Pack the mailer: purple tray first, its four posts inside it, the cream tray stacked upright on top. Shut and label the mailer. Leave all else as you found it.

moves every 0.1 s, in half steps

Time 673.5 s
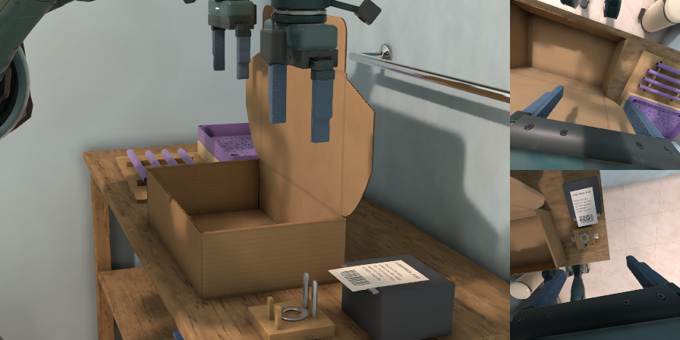C514 R514547493500600500538500408110e457490445 L489548616499600500461500592110e420504644

hold
L491500505
L476500513
L451500527
L423500542
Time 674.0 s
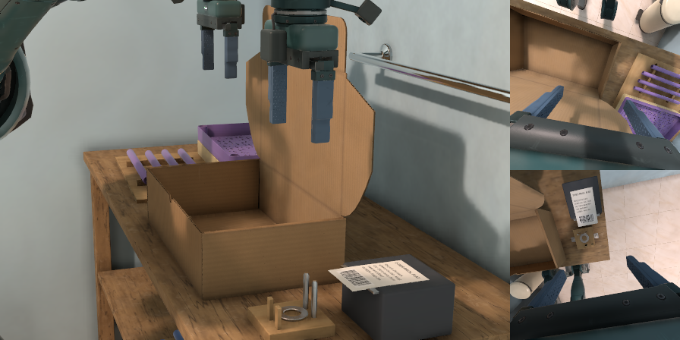C514 R514547493500600500538500408110e457490445 L481548620500600500461500592110e415504649

L404500550
L395500555
L395500555
L397500554e401512547
L416500543
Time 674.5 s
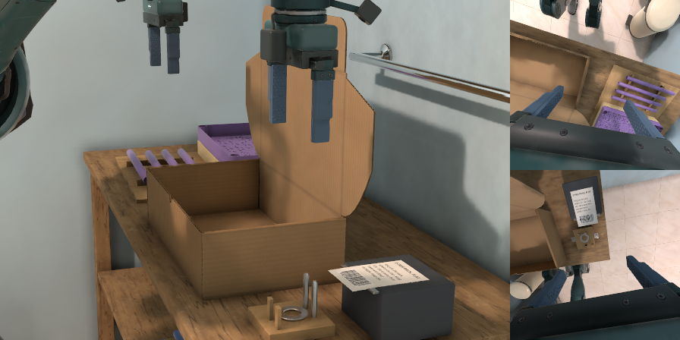C514 R514547493500600500538500408110e457490445 L454548635500600500461500592110e390507666

L443500530
L470500516
hold
hold
hold
hold
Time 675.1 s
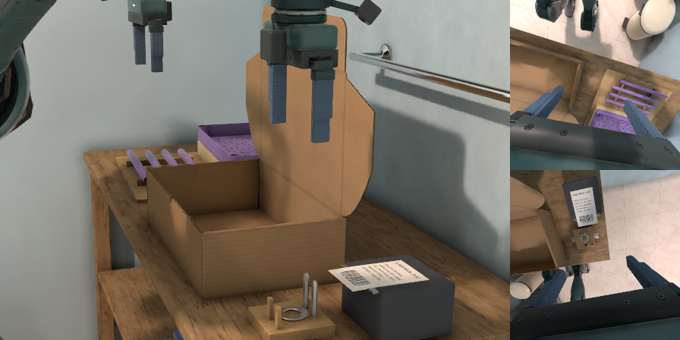C514 R514547493500600500538500408110e457490445 L449548637499600500461500592110e382509669

hold
L502504492496498500500
L503508479487492498500
L505512467478486496500
L506516452469482496500
L508516439460476496500e488516507
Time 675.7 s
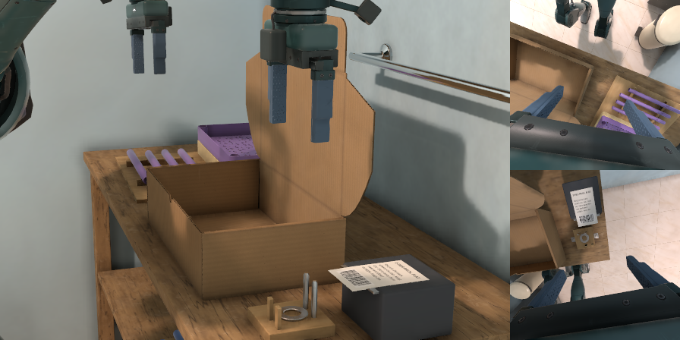C514 R514547493501600500538500408110e457490445 L450551631502599485453514587110e382512670

L510510427452468498500
L511500419443462503500
L514490413434454507500
L518476415429448514500
L521460421422442522500
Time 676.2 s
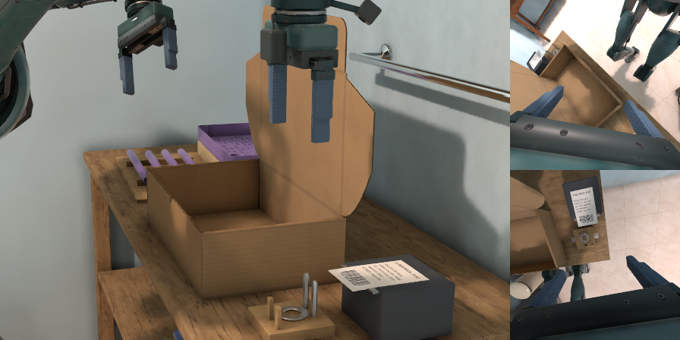C514 R514547493500600500538500408110e457490445 L453550609513578439425548545110e378519672

L528448434416436530500
L536438453410432538500
L545432477405430547500
L551434505404430555500
L556446532402430559500
